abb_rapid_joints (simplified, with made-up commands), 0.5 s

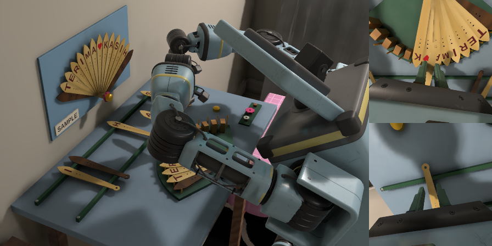R joints 135 33 -92 71 -84 94 -142, 644 -249 844, 0 -1 -100, 1 100 -1, 29. L joints 144 10 -93 83 107 -91 59, 528 -4 893, 0 -1 -100, 24 97 -1, 18. Torso joints 250. Base. Camera 45 1042 1700, 33 -75 -57, -91 -42 3
T_ROB_R: MoveAbsJ [134.7,33.3,-92.5,70.5,-84.4,94.4,-142.3], v10, fine, tool0;
T_ROB_R: g_MoveTo 29.5;
T_ROB_L: MoveAbsJ [143.5,10.3,-93.1,83.1,106.9,-91.3,59.0], v10, fine, tool0;
T_ROB_L: g_MoveTo 18.4;
Set_torso [249.5];
Set_base [0.0,0.0,0.0];

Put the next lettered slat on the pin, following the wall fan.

T_ROB_R: MoveAbsJ [134.7,33.3,-92.5,70.5,-84.4,94.5,-142.2], v10, fine, tool0;
T_ROB_L: MoveAbsJ [145.5,10.7,-90.2,101.4,109.4,-88.8,66.6], v300, fine, tool0;
T_ROB_L: g_MoveTo 11.8;
Set_base [0.1,-0.1,0.0];
